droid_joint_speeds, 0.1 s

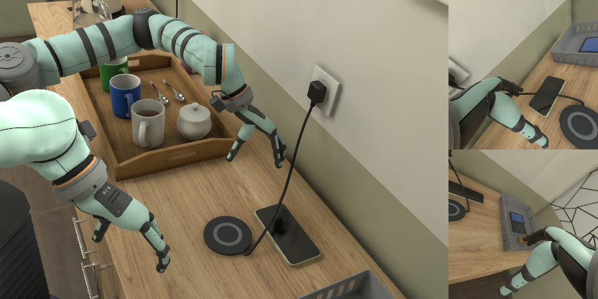R joints 156 54 -114 106 -103 72 -120, 557 -54 1007, 0 0 -100, 100 0 0, 81, tips 13 -10 103, 18 89 104, 3 90 105. L joints 97 80 -61 97 101 -83 94, 649 277 941, 4 -29 -96, -94 -35 7, 81, tips 13 10 103, 18 -89 104, 3 -90 105. Torso joints 108. Camera 754 -374 1490, -20 75 -63, 94 33 10

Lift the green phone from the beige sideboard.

[0.01, 0.00, 0.00, 0.01, 0.00, 0.01, 0.00, 0.00, 0.000, 0.000, 0.000, 0.000, 0.000, 0.000, 0.000, 0.000, 0.000, 0.36, -0.84, -0.41, -0.69, -0.34, -0.69, 0.80, 0.00, 0.000, 0.000, 0.000, 0.000, 0.000, 0.000, 0.000, 0.000, 0.000, 0.000]
